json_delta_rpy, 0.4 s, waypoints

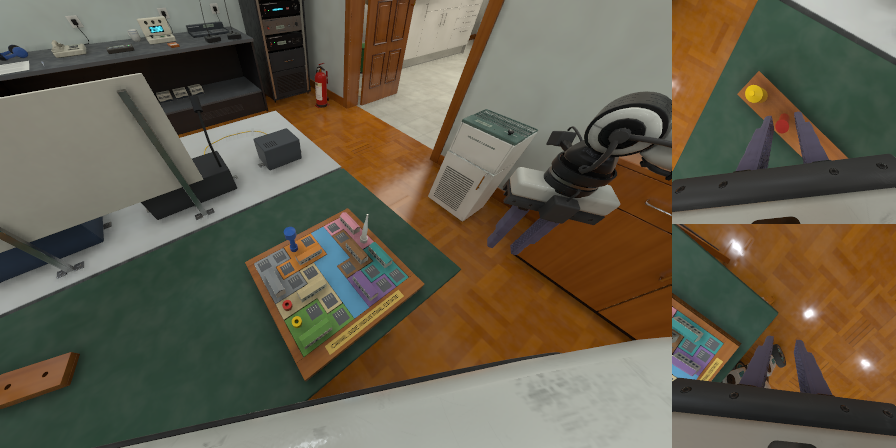R 349 -410 948, 0 0 -100, -54 -84 0, 34. L 272 670 848, 11 22 -97, 89 -46 0, 34. Base. Camera 145 -13 1342, 62 -11 -77, -17 -99 0

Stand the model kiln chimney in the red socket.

{"right": {"position": {"x": -0.2, "y": -0.3, "z": -0.1}}, "left": {"position": {"x": 2.4, "y": 2.8, "z": -1.2}, "rotation": {"roll": 0.2, "pitch": -0.1, "yaw": -0.1}, "grip": 0.00}, "base": {"forward": 0.0, "left": 0.1, "turn_left": 0.0}}
